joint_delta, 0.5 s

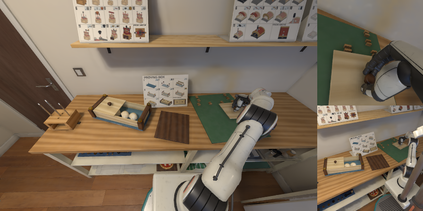R joints 45 58 51 11 43 -46, 705 -545 925, 1 0 -100, 92 -40 1, 26, tips 21 41 177, 34 85 179, 9 92 178, -14 57 94, -30 56 85. Torso joints 544. Base. Head 0 44. Camera 24 154 1615, 72 0 -70, 0 -100 0

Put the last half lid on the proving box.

R500500504505494497480t504535488i496484494m499483494r500500492l501501493 B500500500
